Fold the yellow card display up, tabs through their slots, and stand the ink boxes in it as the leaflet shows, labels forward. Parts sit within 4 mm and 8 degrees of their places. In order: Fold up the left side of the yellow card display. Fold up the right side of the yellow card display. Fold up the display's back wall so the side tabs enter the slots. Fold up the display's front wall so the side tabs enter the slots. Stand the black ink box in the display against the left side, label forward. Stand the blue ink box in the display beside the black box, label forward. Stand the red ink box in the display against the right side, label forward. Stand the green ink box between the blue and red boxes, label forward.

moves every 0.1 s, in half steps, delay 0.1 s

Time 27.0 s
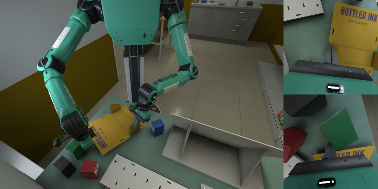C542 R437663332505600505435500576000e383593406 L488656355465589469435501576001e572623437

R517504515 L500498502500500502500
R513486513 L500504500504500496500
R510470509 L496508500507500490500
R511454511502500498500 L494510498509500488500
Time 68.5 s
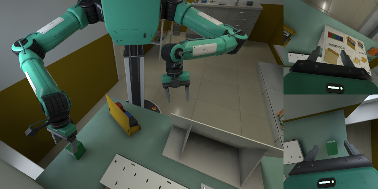C542 R419640322490597478410500543090e367570406 L541613363520594473596475485071e611568423

hold
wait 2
R504498504
hold
R502498502
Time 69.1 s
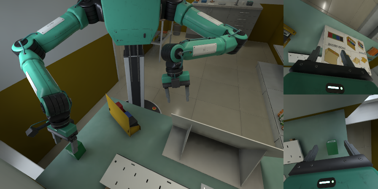C542 R419640322490597478410500543090e367570406 L541613363520594473596475485071e611568423

hold
hold
R498512500
R496528498500502500493
R494540498
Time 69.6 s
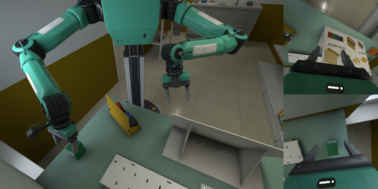C542 R419641321490597478410500543090e367571406 L541613363520594473596475485071e611568423

R496542496500500500490
R498536498
R498526500
R498512500
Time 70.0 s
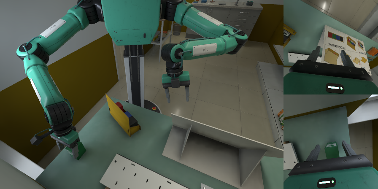C542 R418651320490597479410500543076e370575405 L541613363520594473596475485071e611568423

hold
hold
R502496502500500500460
R500496502500500500460
R500498502500500500460
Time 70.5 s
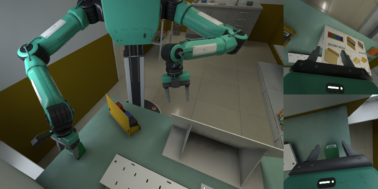C542 R418652320490597478410500543070e370576405 L541613363520594473596475485071e611568423

R500498502500500500460
R502494504500500500490
R504474506500496502490
R509446511502488502490
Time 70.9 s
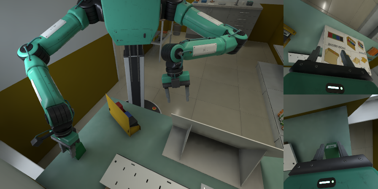C542 R418651320490597479410500543044e370576405 L541613363520594473596475485071e611568423

R525420527506470504500
R542410546510450507500
R555408557512438509500
R561414563514434509500
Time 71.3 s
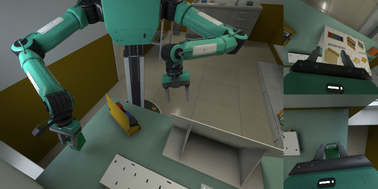C542 R423637325491597480403496522044e366569406 L541613363520594473596475485071e611568423

R566420568514432507500
R570426572514432507500
R572434576514430507500e513468485
R576438578514428505500e519466481
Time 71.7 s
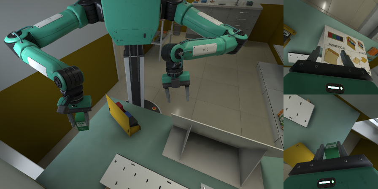C542 R436620339494599484405490472044e366561404 L541613363520594473596475485071e611568423

R578444580512426503500
R579448585512424503500
R579458585512424503500
R581468585510422503500
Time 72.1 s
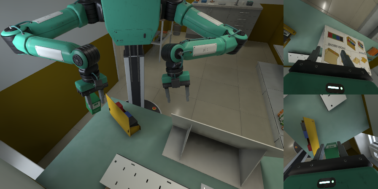C542 R452608357497599490434491425044e369555401 L541613363520594473596475485071e611568423

R583480587510420501500
R581492587510422499500
R577508584508422496500
R576526582506422496500
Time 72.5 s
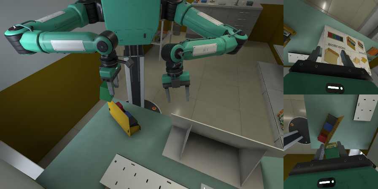C542 R468604372500600495480495402044e379554395 L541613363520594473596475485071e611568423

R570548574506426496500
R562568568506432496500
R547582555504442494500e540544494
R532584540502454494500
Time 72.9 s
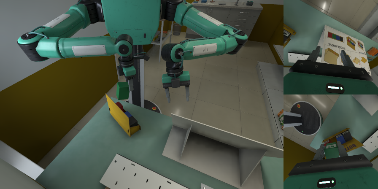C542 R485614390503600502542500409044e391560392 L541613363520594473596475485071e611568423

R519566525500470496500
R509542515500484498500
R502518506500494500500
hold
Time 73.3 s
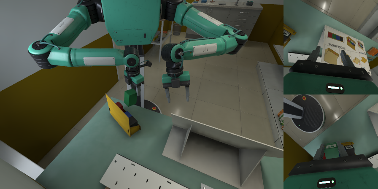C542 R490628396506600504562500422044e395568392 L541613363520594473596475485071e611568423

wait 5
R498498502
R496498502
hold
hold
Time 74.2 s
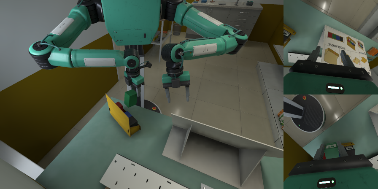C542 R490629396505600504563500423044e395568392 L541613363520594473596475485071e611568423

hold
R484496491498500502500
R469494480
R454496467496500504500
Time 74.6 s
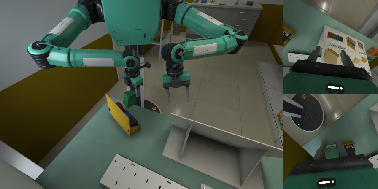C542 R488629395505600504563500423044e394568392 L541613363520594473596475485071e611568423

R444498461496500506500
R458512470496500506500
R479528487496500506500
R490540495
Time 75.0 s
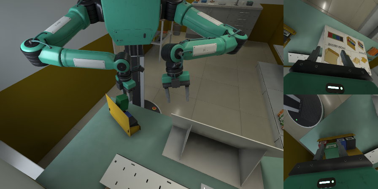C542 R479631388502600501563500423044e387566394 L541613363520594473596475485071e611568423

R496544498
R496544500
R496540502500498498500
R496538500502500496500
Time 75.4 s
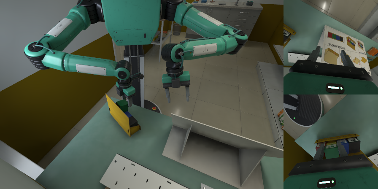C542 R478641387500600501564500423044e387570395 L541613363520594473596475485071e611568423

R494534500504500494500
R494528500507500490500
R494520498509500488500
R496508500
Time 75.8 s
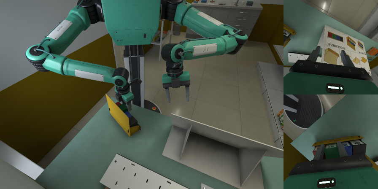C542 R477649386506600505564500423044e384575398 L541613363520594473596475485071e611568423

hold
R500498502
hold
hold
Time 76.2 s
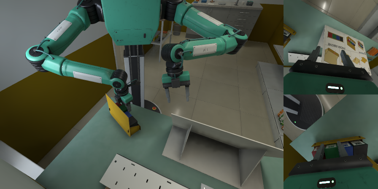C542 R477649386508599507564500423044e383576399 L541613363520594473596475485071e611568423

hold
R500500502502502496500
R502502502
R502506502502500496500
R502508502
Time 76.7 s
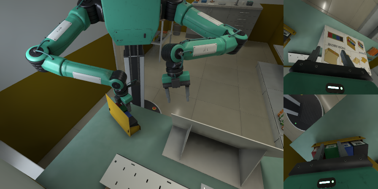C542 R477650386510599508563500422044e382577399 L541613363520594473596475485071e611568423

hold
R498500502500500500510
R498500502500500500505
hold
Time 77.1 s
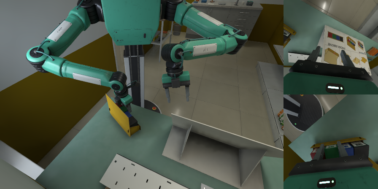C542 R478651386511599509563500423046e382578399 L541613363520594473596475485071e611568423

hold
R500498504
R504492506
R508482508500500500505
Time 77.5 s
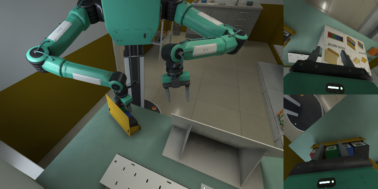C542 R477651386511599509563500423049e382578400 L541613363520594473596475485071e611568423

R508470508
R503458510500500500515
R501436522
R500418540500500500515
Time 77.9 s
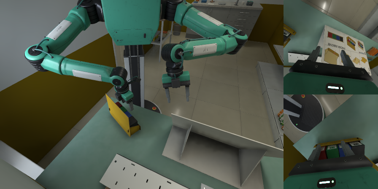C542 R479646388511599509563500423069e383575399 L541613363520594473596475485071e611568423

R499414554
R497422556502500500506e488466495
R498442544e494468494
R498466528e498482496
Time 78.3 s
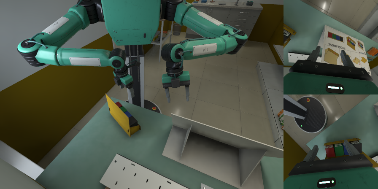C542 R478627399511599509563500423090e380568398 L541613363520594473596475485071e611568423

R499484514500500500500
hold
hold
hold
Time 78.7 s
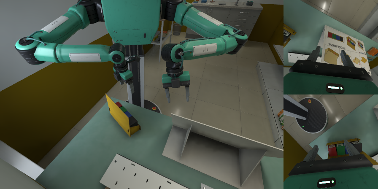C542 R478624401511599509563500423090e380565397 L541613363520594473596475485071e611568423

hold
hold
hold
hold
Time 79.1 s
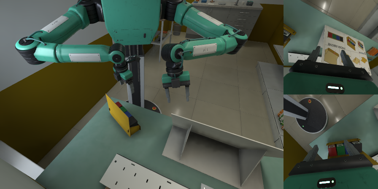C542 R478624401511599509563500423090e380565397 L541613363520594473596475485071e611568423

hold
hold
hold
hold
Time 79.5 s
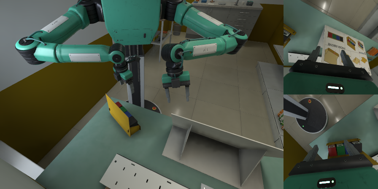C542 R478624401511599509563500423090e380565397 L541613363520594473596475485071e611568423

done
